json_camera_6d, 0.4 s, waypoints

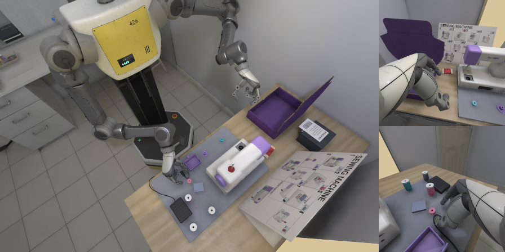R -30 243 855, 59 61 53, -44 79 -42, 22, tips 14 23 134, 16 77 135, 7 47 81, -11 43 72. L 264 -120 865, -21 87 45, -89 -36 28, 37, tips 13 -14 127, 16 -88 129, 7 -47 80, -11 -43 71. Base. Camera 901, -8 -50 -86
{"right": {"position": [-0.030, 0.243, 0.855], "rotation": [0.680, -0.013, -0.733, -0.439, 0.794, -0.421], "gripper": 0.022, "thumb": [0.014, 0.023, 0.134], "index": [0.016, 0.077, 0.135], "middle": [0.007, 0.047, 0.081], "ring": [-0.011, 0.043, 0.072]}, "left": {"position": [0.264, -0.120, 0.865], "rotation": [-0.408, 0.345, -0.846, -0.890, -0.359, 0.282], "gripper": 0.037, "thumb": [0.013, -0.014, 0.127], "index": [0.016, -0.088, 0.129], "middle": [0.007, -0.047, 0.080], "ring": [-0.011, -0.043, 0.071]}, "base": [0.000, 0.000, 0.000]}

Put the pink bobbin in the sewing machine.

{"right": {"position": [-0.009, 0.260, 0.862], "rotation": [0.681, -0.011, -0.732, -0.439, 0.793, -0.421], "gripper": 0.013, "thumb": [0.015, 0.029, 0.134], "index": [0.016, 0.069, 0.135], "middle": [0.007, 0.047, 0.081], "ring": [-0.011, 0.043, 0.072]}, "left": {"position": [0.265, -0.119, 0.865], "rotation": [-0.407, 0.346, -0.845, -0.890, -0.359, 0.282], "gripper": 0.038, "thumb": [0.013, -0.014, 0.128], "index": [0.016, -0.088, 0.129], "middle": [0.007, -0.047, 0.080], "ring": [-0.011, -0.043, 0.072]}, "base": [0.000, 0.000, 0.000]}
